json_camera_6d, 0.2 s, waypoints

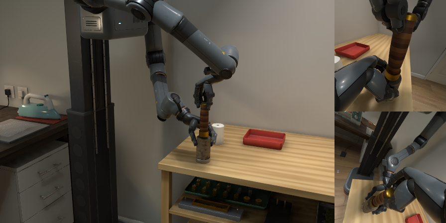R 141 -25 1426, -2 96 26, -53 -23 82, 29, tips 17 21 123, 26 70 125, 6 65 125, -14 60 121. L 143 121 1467, 10 88 -47, -99 3 -16, 46, tips 17 -16 123, 26 -77 125, 6 -80 124, -15 -74 121. Base. Camera 601, 0 -96 -28
{"right": {"position": [0.141, -0.025, 1.426], "rotation": [-0.848, 0.127, -0.514, -0.530, -0.232, 0.816], "gripper": 0.029, "thumb": [0.017, 0.021, 0.123], "index": [0.026, 0.070, 0.125], "middle": [0.006, 0.065, 0.125], "ring": [-0.014, 0.060, 0.121]}, "left": {"position": [0.143, 0.121, 1.467], "rotation": [0.122, -0.475, -0.871, -0.987, 0.031, -0.155], "gripper": 0.046, "thumb": [0.017, -0.016, 0.123], "index": [0.026, -0.077, 0.125], "middle": [0.006, -0.080, 0.124], "ring": [-0.015, -0.074, 0.121]}, "base": [0.000, 0.000, 0.000]}

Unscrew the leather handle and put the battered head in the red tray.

{"right": {"position": [0.139, -0.024, 1.428], "rotation": [-0.993, 0.024, -0.119, -0.121, -0.274, 0.954], "gripper": 0.041, "thumb": [0.017, 0.018, 0.124], "index": [0.026, 0.073, 0.125], "middle": [0.006, 0.076, 0.124], "ring": [-0.015, 0.071, 0.121]}, "left": {"position": [0.143, 0.122, 1.468], "rotation": [0.122, -0.478, -0.870, -0.987, 0.031, -0.156], "gripper": 0.031, "thumb": [0.022, -0.063, 0.105], "index": [0.025, -0.051, 0.118], "middle": [0.006, -0.065, 0.120], "ring": [-0.016, -0.069, 0.121]}, "base": [0.000, 0.000, -0.001]}
